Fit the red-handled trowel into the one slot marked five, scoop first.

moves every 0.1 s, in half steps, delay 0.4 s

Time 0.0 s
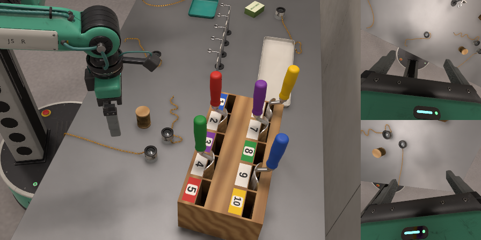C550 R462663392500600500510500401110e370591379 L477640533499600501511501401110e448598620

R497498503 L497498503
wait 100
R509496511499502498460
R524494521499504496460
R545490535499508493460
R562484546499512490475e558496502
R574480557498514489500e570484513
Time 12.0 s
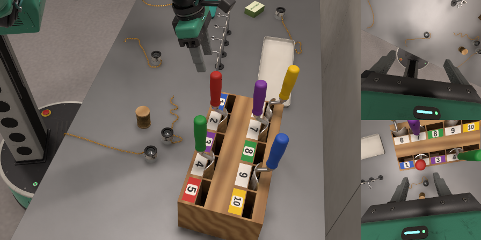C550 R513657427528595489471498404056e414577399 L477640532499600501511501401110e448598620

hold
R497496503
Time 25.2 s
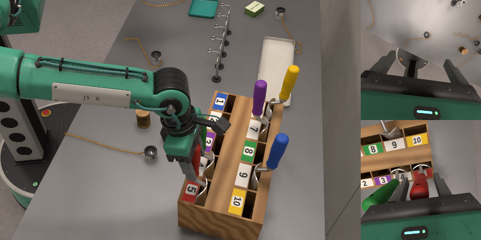C550 R506680368524597492471499404056e400609374 L477640533499600501511501401110e448598620

R480434507
R477418510
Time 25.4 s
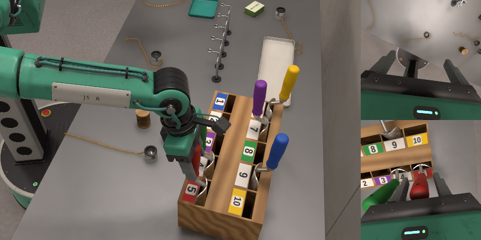C550 R506680368524597492471499404056e400609374 L477640533499600501511501401110e448598620

R475414511
R466420522e475468508
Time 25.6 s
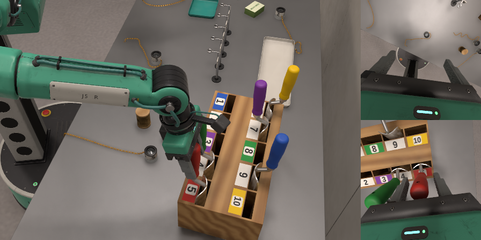C550 R505677369525597493472500404056e398609373 L477640533499600501511501401110e448598620

R455426534
R449438545
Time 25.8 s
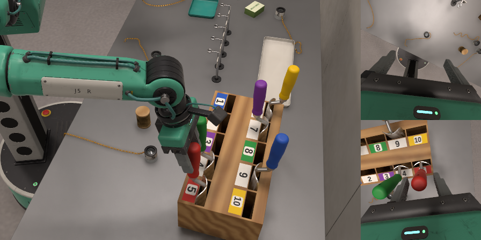C550 R503669369525596493472500404056e395607374 L477640533499600501511501401110e448598620

R446452550
R456470544
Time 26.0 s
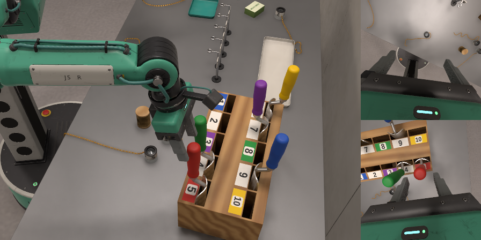C550 R500659371525596493472500404056e391604374 L477640533499600501511501401110e448598621

R471480531
R485490516
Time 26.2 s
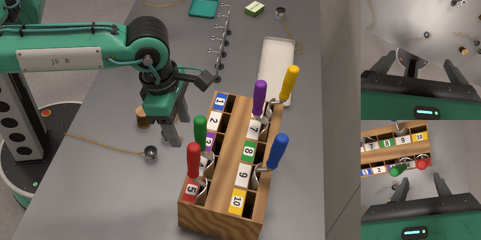C550 R495652375525596493472500404056e386601375 L477640533499600501511501401110e448598620

hold
R497498503500500500500
